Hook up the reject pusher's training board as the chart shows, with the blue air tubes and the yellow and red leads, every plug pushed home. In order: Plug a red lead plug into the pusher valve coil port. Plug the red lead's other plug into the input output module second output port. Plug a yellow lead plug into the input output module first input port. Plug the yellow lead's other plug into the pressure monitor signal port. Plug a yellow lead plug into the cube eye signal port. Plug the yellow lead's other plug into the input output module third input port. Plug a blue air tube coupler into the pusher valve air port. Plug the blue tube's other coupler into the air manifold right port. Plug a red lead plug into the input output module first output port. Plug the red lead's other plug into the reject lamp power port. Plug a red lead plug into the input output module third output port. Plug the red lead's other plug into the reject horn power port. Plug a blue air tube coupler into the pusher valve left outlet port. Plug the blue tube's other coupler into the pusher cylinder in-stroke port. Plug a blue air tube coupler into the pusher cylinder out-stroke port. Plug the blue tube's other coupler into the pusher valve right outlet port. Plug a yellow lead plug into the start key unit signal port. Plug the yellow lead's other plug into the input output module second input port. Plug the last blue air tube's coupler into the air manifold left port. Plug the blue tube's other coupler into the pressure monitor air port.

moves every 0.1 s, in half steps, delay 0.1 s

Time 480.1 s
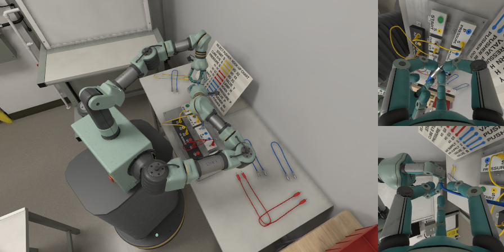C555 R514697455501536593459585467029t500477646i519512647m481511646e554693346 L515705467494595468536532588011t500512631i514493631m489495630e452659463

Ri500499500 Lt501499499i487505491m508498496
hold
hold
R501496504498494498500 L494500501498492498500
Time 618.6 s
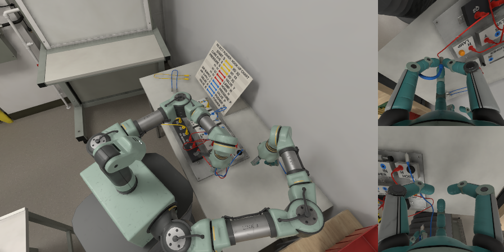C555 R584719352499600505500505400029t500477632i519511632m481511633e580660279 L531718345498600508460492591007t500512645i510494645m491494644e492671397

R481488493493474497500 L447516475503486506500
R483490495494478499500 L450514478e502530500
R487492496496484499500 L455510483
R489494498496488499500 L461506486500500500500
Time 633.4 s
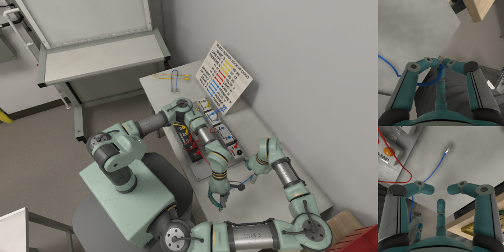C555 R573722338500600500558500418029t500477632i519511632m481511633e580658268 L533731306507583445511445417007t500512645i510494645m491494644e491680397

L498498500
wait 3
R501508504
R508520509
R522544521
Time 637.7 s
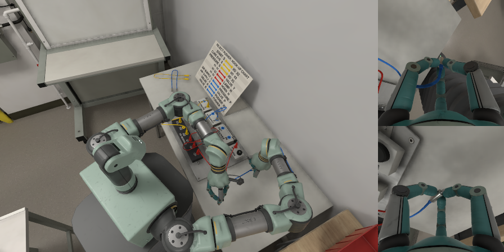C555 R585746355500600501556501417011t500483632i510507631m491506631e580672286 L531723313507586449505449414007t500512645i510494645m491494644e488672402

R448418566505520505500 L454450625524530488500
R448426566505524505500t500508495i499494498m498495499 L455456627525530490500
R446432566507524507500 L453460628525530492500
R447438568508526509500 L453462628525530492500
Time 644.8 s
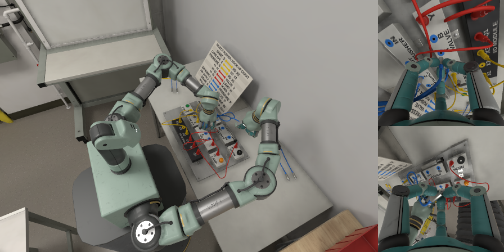C555 R568703388490595529448520417011t500483632i510507631m490506631e553657304 L526739415500600500413500451007t500512645i510495645m491494644e468661450

R497498496 L509520519
L503520504
Rt500508494i500495499m499496500 L497520494
L493514481
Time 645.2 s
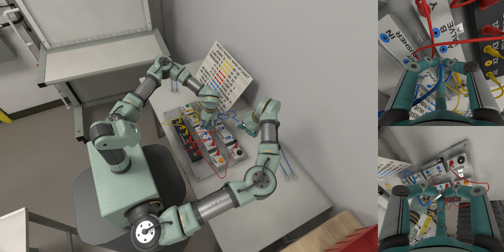C555 R568703388490595529448520417011t500483632i510507631m490506631e553657304 L528742418499600499413499451007t500512645i510495645m491494644e469663451

L487508474
L487502470
L487500470
L489498473
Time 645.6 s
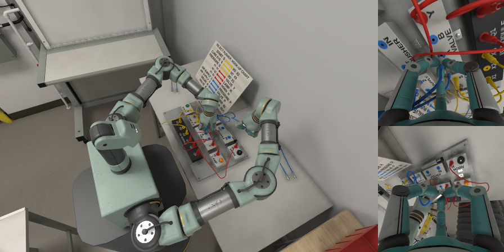C555 R568703388490595529448520417012t500484631i511507631m490506631e553657304 L526744414499600499413499451007t500512645i510495645m491494644e469664450

L490498479
L497496494
L503496508
L506498513
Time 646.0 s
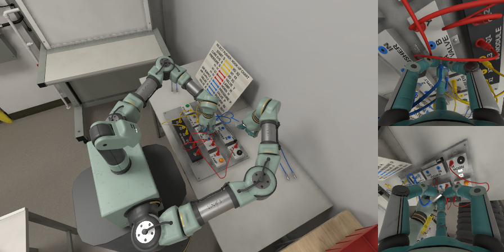C555 R568703387490595529448520417012t500484631i511507631m490506631e553657304 L525744412499600499413499451007t500512645i510495645m491494644e470664450

L504502510
L501506506
L498508502
L498508500
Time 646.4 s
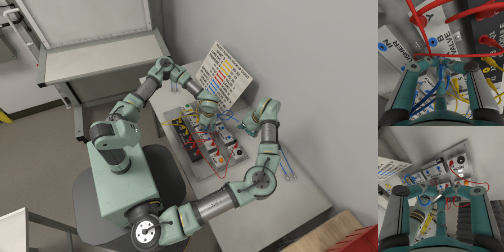C555 R568703388490595529448520417012t500484631i511507631m490506631e553657304 L526745414499600499413499451007t500512645i510495645m491494644e470664450

L498508498
hold
hold
hold
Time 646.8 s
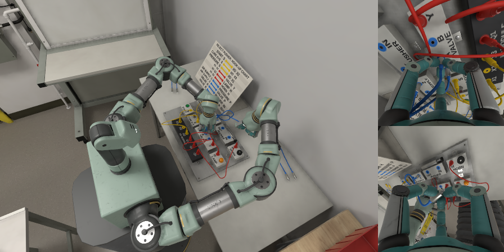C555 R568703387490595529448520417012t500484631i511507631m490506631e553657304 L526745414499600499413499451007t500512645i510495645m491494644e470665450

L498510498
L498514498
Ri499494498m500495498 L498518498
L498520498
L498524498
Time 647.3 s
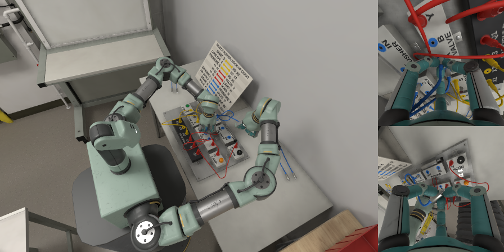C555 R568703387490595529448520417012t500484631i511507631m490506631e553657304 L526746414499600499413499451007t500512644i510495645m491494644e470665450

L496526499
hold
hold
hold
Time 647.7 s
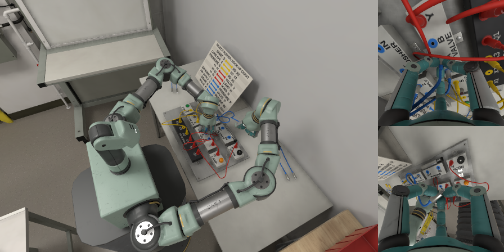C555 R568703387490595529448520417012t500484631i511507631m490506631e553657304 L526747414500600500413499451007t500512644i510495645m491494644e470666450

L498508498
L498498498i471516476
L498498498t500484491i478512484m520513485
L498498498t500499498i495502496m503503497
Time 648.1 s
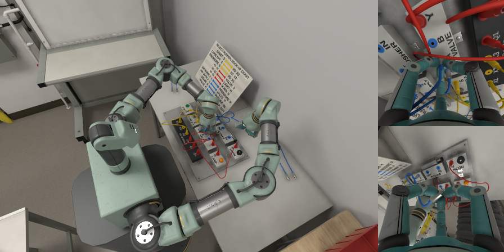C555 R568703387490595529448520417012t500484631i511507631m490506631e553658304 L526747414499600499413499451007t500512644i510495645m491494644e470666450

Lt500509502i507495501m491496502
Lt500510502i509493502m489495503
Lt500510503i510493503m488494503
Lt500504501i505497502m491495502
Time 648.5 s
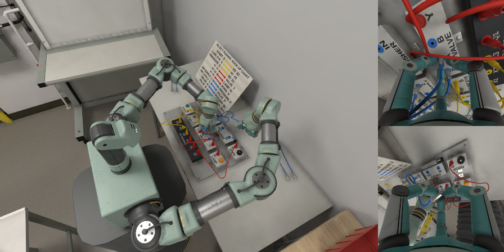C555 R568703387490595529448520417012t500484631i511507631m490506631e553657304 L526747414499600499413499451023t500521646i517490646m484491646e470666450

Lm494496501
L498496498i500501500
hold
L498492498t500499500
L500480498m499499500
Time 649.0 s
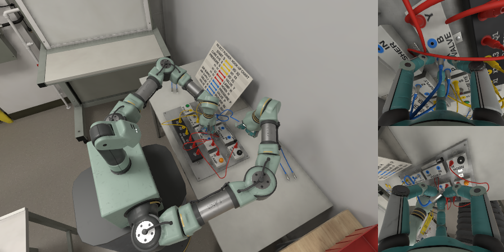C555 R568703387490595529448520417012t500484631i511507631m490506631e553657304 L526747414499600499413499451032t500523647i520489647m478487647e470666450

L500462498m500499500
L500438498
L498414498m501500500
L498386498
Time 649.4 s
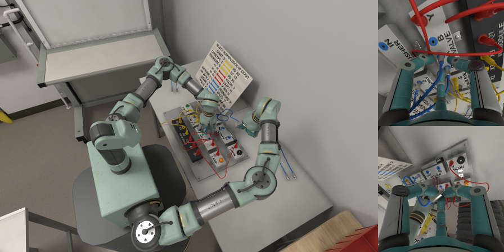C555 R568703388490595529448520417012t500484631i511507631m490506631e553657304 L526742414499600499413499451031t500522647i520489647m478487647e469663450

L497366496m501501500
L499350496m502502500
L501344496500498500500
L511348492493490493500
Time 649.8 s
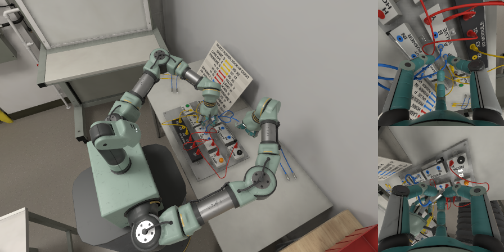C555 R568703388490595529448520417012t500484631i511507631m490506631e553657304 L526722414499600499413499451030t500522647i520489647m479488647e466651449

L518360489485478486500
L524384486474462476500
L526408487462450470500
L526432487454442467500
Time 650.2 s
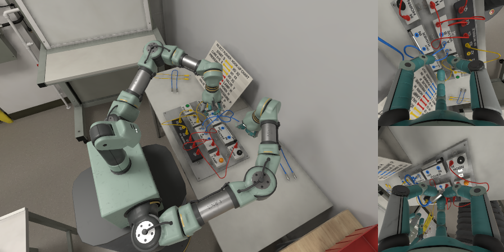C555 R568703387490595529448520417012t500484631i511507631m490506631e553657304 L529699412506600493418501442029t500522647i520489647m481489647e462642448

L526448487446440467500
L528458485440438470500
L530464485434440473500
L530468483429442476500
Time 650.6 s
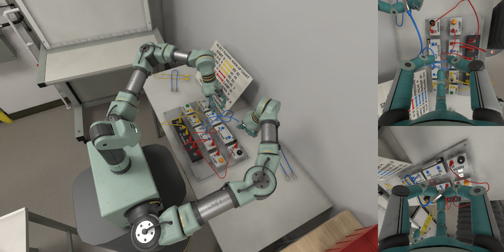C555 R568703388490595529448520417012t500484631i511507631m490506631e553657304 L534689410531591471442494419029t500522647i520489647m481489647e453649454

L530474483425446478500e454572528
L532480482422450483500
L533484482418454485500
L537490479415460488500
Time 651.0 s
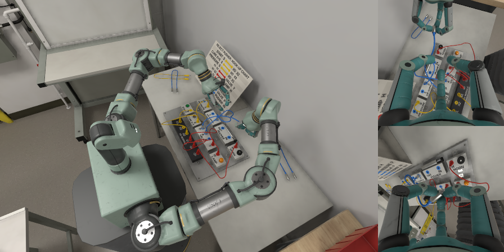C555 R568703388490595529448520417012t500484631i511507631m490506631e553657303 L540684407553569451467464413029t500522647i520489647m481489647e445660459

L540498475415466488500
L548510470419472491500
L555526464428480494500
L555548464449488497500
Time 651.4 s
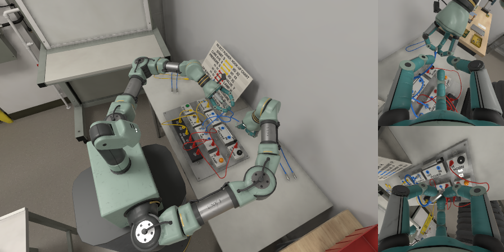C555 R568703388490595529448520417012t500484631i511507631m490506631e553657303 L548683403569538438480428434029t500522647i520489647m481489647e441674461

L549566467473494496500
L530568477
L513558484
L503536491
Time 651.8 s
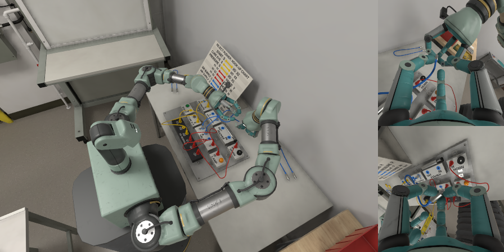C555 R568703388490595529448520417012t500484631i511507631m490506631e553657303 L556692398572523435482415451029t500522647i520489647m481489647e447686460

L497518494
L497506496
hold
hold
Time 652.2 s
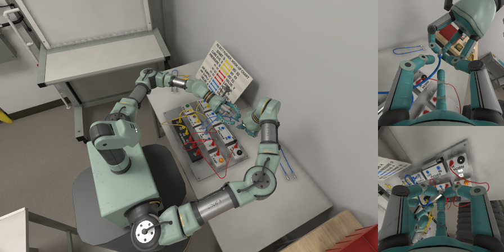C555 R568703388490595529448520417012t500484631i511507631m490506631e553657303 L557697398573522435482415451029t500522647i520489647m481489647e447689459

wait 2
L510498490
L521502482
L534506472
L537508465e546498486
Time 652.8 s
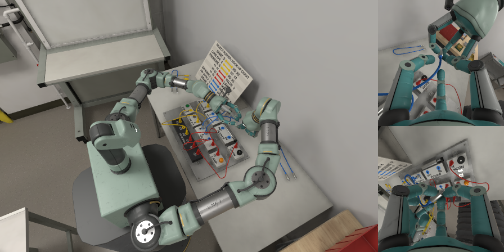C555 R568703388490595529448520417012t500484631i511507631m490506631e553657304 L558697397573522435482415451029t500522647i520489647m481489647e449689459

L531506468
L522504474
L511500484
L505498491
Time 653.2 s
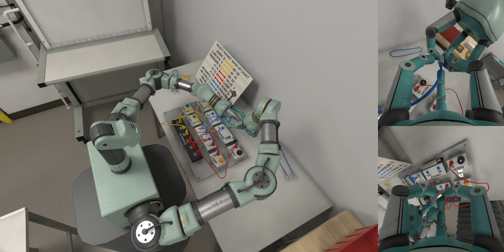C555 R568703387490595529448520417012t500484631i511507631m490506631e553657304 L564699392572523435482415451029t500522647i520489647m481489647e455688457

Rt500507496i498494497m501495498
Ri497493496m502494498 Lt500495500i496502500m504502500
Rt500508495i496492495m503493497 Lt500494500i491505500m505503500
Lt500494500i494504500m505503500
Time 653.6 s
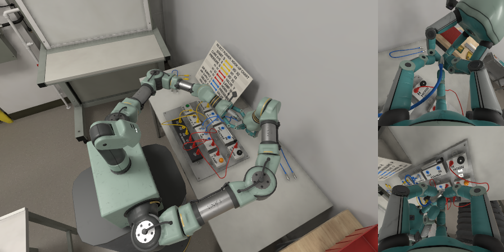C555 R568703387490595529448520417011t500484631i510507631m490506631e553657303 L564699392573522435482415451027t500521647i519489647m481489647e456688456

Lt500494500i495503500m505503500
Rt500506497i499495499m499495499 Lt500499499i499501499m502501499
Lt500492496i490506494m511506494
Lt500486493i481511489m518510489
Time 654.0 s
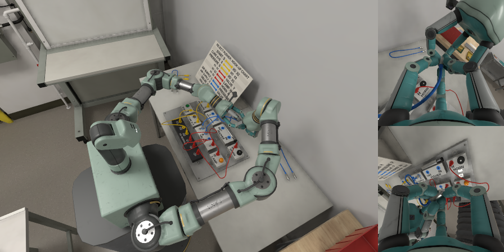C555 R568703387490595529448520417011t500483631i510507631m490506631e553657303 L565699392573522435482415451013t500514647i512493647m487493647e456688456

Rt500508495 Lt500480489i475515483m525514483
Lt500478486i471517478m528516478
Lt500478487i472516478
Lt500479488i473515479m526516480
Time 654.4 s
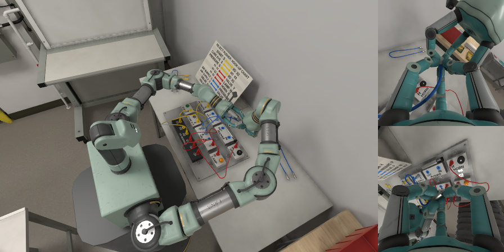C555 R568703388490595529448520417012t500483632i510507631m490506631e553657303 L565699392573523435482415451007t500511645i510494645m490494645e456688456

Lt500480488i473515480
Li474515480
Lm525515481
Lt500481489i475515481m524515482
Rt500504497i500497499m500498499
Rt500499500i499500500m501500500 Lt500482489i475514482
Rt500498500i501501500m499501500 Lm523514483
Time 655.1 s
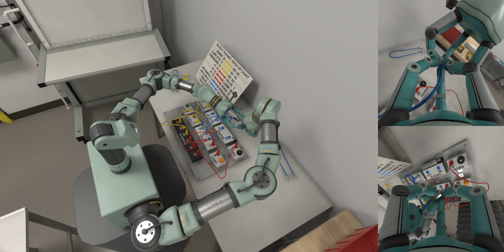C555 R568703388490595529448520417012t500483632i510507631m490506631e553657304 L565699392573523435482415451007t500511645i510494645m490494645e456688456

Rt500498500i503501500m497501500 Lt500482490i476514483
Rt500497500i504502500m496502500
Rt500495500i508503501m492504501
Rt500497500i508504501m491504502
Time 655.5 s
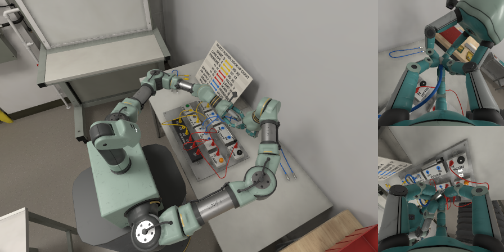C555 R568703387490595529448520417019t500479632i513509631m487508631e553657303 L565699392573523435482415451007t500511645i509494645m489494645e456688456

Rt500499500i505502501m491504502 Lt500483490i477514483m523513484
Rm493503502
Li478514484m522512485
R501498494 L494496499
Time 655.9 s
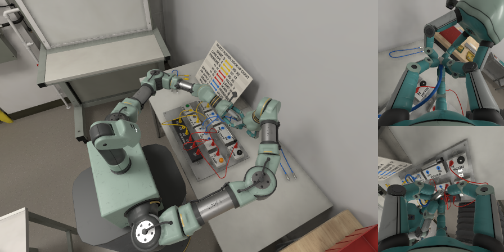C555 R568703387490595529448520417031t500477632i519511633m479513632e553657303 L564699392573523435482415451007t500511645i509494646m489494645e456688456

R510500486 L487494504
R517504479m500499500 L475490519
R519506470500502500500m503498500 L461486531
R506506466496512503500 L454488540510500510500
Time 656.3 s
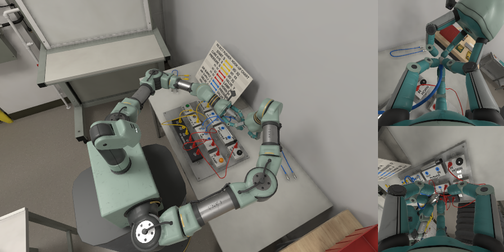C555 R570704386490595529448520417032t500477632i519511633m477513633e553658302 L562699394573523435482415451007t500511645i509494646m489494646e454688457

R483504462491530506500m503499500 L454498542523500527500
R460502458486548511500 L468510538540500542500
R444502457482564511500 L483522529552502554500
R438502456480574512500 L495530521557502563500
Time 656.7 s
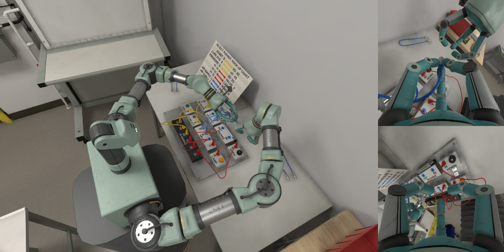C555 R567705380491596525434513426030t500477632i519511633m480511633e555658297 L555700401568541439494421439007t500511645i509494646m489494646e448680460

R436502460478578512500 L505534515560500567500
R436500460477580510500 L510540510562500567500
R435500462479582508500 L511544506562500565500
R435500462479582506500 L513550504559500563500e628410405
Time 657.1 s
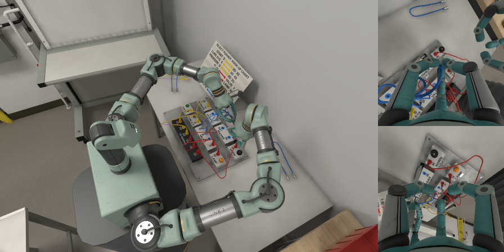C555 R557705373495599516408501462030t500477632i519511633m480511633e556656294 L556708404544580459518448417007t500511645i509494646m489494646e461662454

R435500462481582505500 L516556499557500559500e632432392
R437500464480582503500 L518564499552502554500
R437500466482580501500 L518576497545502549500
R444498471484570499500 L516586497535502537500m523511485
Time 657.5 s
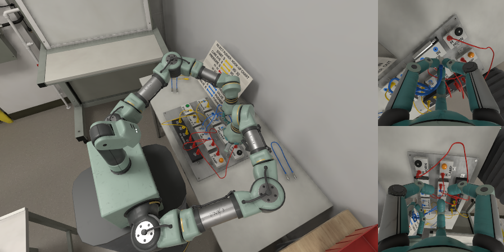C555 R547706367498600507400497508030t500477632i519511633m480511633e555654293 L558718406514598487529484406007t500511645i509494646m489494646e481650439

R456498477487554498500 L510592496522500523500
R471498485492536499500 L506584497
L500568498
L498546498i478513485m522512485
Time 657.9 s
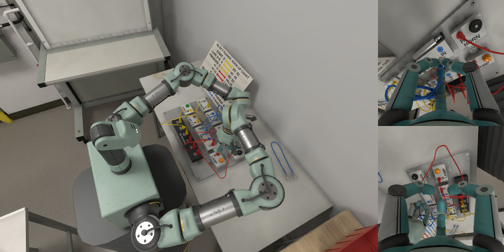C555 R540706364500600500407500537030t500477632i519511633m480511633e555654295 L560733406500600500530500405007t500511645i509494646m489494646e494654427

L498526498
hold
hold
hold
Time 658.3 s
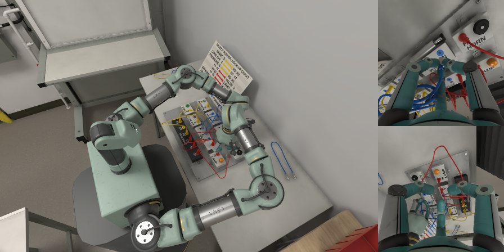C555 R540706363500600500408500539030t500477632i519511633m480511633e555654295 L560738406500600500530500405007t500511645i509494646m489494646e495658427

hold
Lt500484491i479513485m521512486
R498498500 L498498500
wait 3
L498502500502500502500
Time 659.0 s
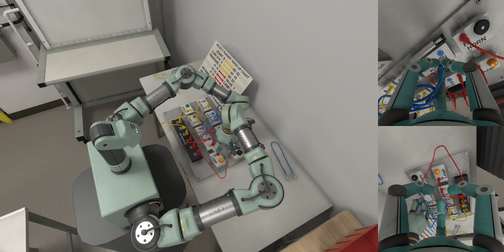C555 R540706364500600500408500539030t500477632i519511633m480511633e555654295 L560738406500600500530500405008t500511646i509494646m489494646e495658428

L500510500505500503500
L502518500507500505500
L502522500507500505500
L502520500
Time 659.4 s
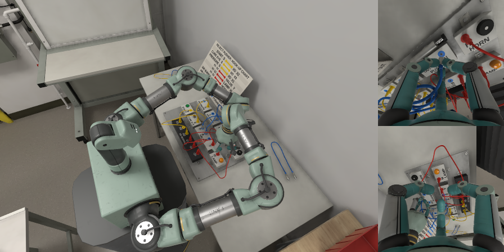C555 R540706364500600500408500539030t500477632i519511633m480511633e555654295 L560740406498600502530503405008t500511646i509494646m489495646e496659426

L498516498
L496512499
L494508499
L494508499
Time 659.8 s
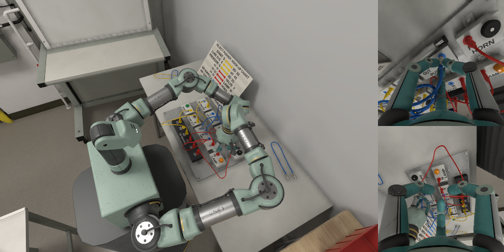C555 R540706364500600500408500539030t500477632i519511633m480511633e555654295 L560744407497600504530504405008t500511646i509494646m489495646e498661425

L496506499
L498506498
L498508500
hold
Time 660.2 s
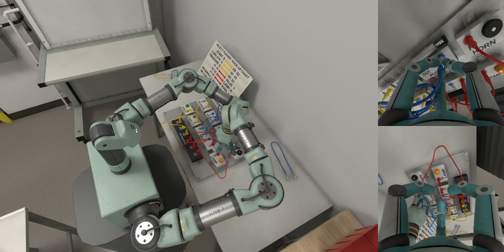C555 R540706364500600500408500539030t500477632i519511633m480511633e555654295 L560745406498600504530504405008t500511646i509493646m489495646e498662425

hold
hold
L498508500
L496514499
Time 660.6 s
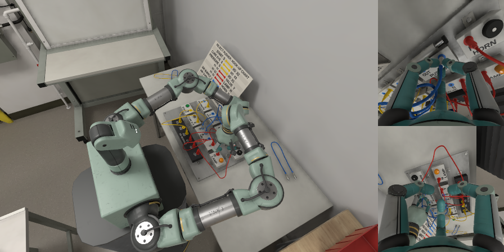C555 R540706364500600500408500539030t500477632i519511633m480511633e555654295 L560745407498600504530504405007t500511645i509493646m489495646e498662425

L496518499
L496520501
L496522501
L496526501
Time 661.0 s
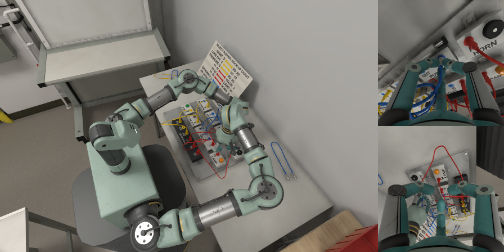C555 R540706364500600500408500539030t500477632i519511633m480511633e555654295 L560746406498600504530504405007t500511645i509493645m489495646e498663425

Lm522512485
hold
Lt500483490i479514484m523512484
hold
hold
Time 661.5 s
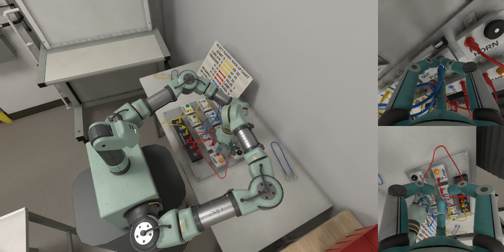C555 R540706364500600500408500539030t500477632i519511633m480511633e555654296 L560747406498600504530504405007t500511645i509493645m488494645e498664425

L496506501t500482489i477515482m525513482
L496498501
L496496501t500488493i484511488m518509488
Lt500501499i499503497m504501497
Lt500510501i509496501m493495501
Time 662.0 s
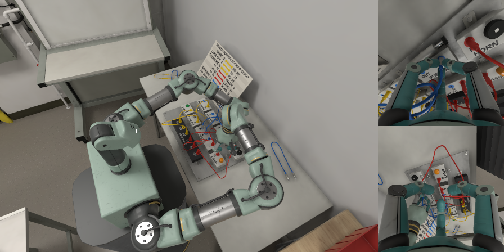C555 R540706364499600500408500539030t500477632i519511633m480511633e555654296 L560747406497600504530504405008t500512645i509493645m488495645e498663425

Lt500511502i511495502m492494502
Lt500510502i511494502m491493502
Lt500504501i505497501m496497501
Lt500501500i501500500m499499500
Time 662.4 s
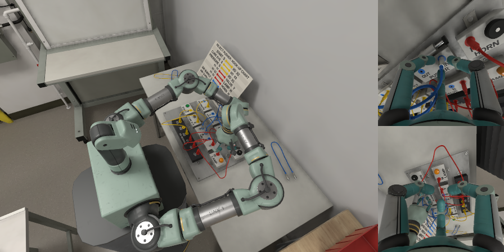C555 R540706364500600500408500539030t500477632i519511633m480511633e555654295 L560747407497600504530504405030t500523647i520488647m480489647e498663425

Lt500499500
L498496498
L498492498
L498480498
L498466498m501500500
L498444500497500496500
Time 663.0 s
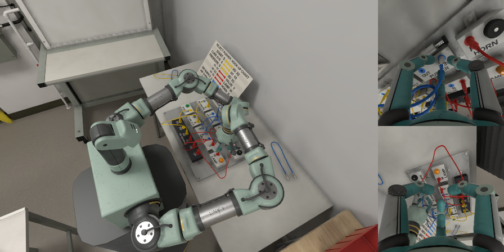C555 R540706364500600500408500539030t500477632i519511633m480511633e555654295 L560745407497600504530504405030t500523647i520489646m480489647e498663425

L498424500493500495500
L498398500
L496378499493500497500
L498372498
